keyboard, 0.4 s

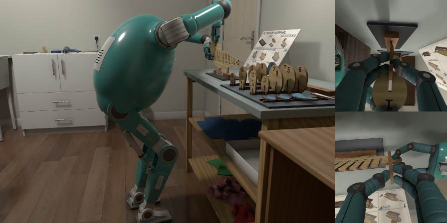R 302 16 1866, -1 100 9, -13 -9 99, 0, tips 0 -8 145, 12 9 146, -12 9 146. L 298 113 1896, 13 47 -87, 99 -1 14, 0, tips 0 9 145, 12 -8 146, -12 -8 146. Base. Camera 1017, 0 24 97, 100 1 0

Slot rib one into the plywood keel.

R> f26 L> x1
